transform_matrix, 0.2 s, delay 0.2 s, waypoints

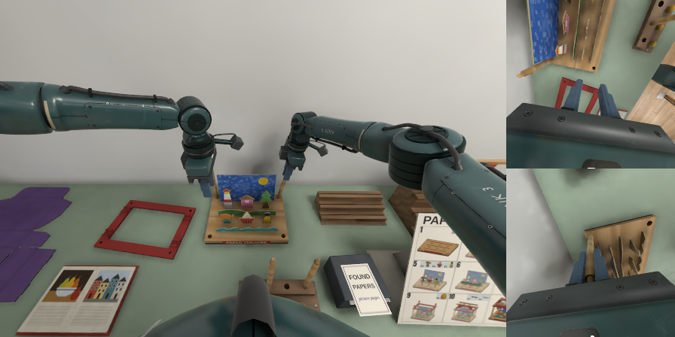R 620 -119 149, 0 14 -99, -100 -1 0, 13. L 470 120 243, 0 0 -100, -100 1 0, 30. Base. Head 0 41. Camera 113 0 625, 75 0 -66, 0 -100 0
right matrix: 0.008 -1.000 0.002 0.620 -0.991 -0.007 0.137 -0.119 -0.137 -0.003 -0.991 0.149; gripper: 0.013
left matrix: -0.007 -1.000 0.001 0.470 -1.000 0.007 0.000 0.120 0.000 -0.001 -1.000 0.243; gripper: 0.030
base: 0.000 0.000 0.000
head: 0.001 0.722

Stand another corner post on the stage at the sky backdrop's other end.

right matrix: 0.007 -1.000 0.000 0.620 -1.000 -0.007 0.006 -0.103 -0.006 0.000 -1.000 0.146; gripper: 0.000
left matrix: -0.007 -1.000 0.001 0.469 -1.000 0.007 0.000 0.121 0.000 -0.001 -1.000 0.243
head: 0.012 0.710
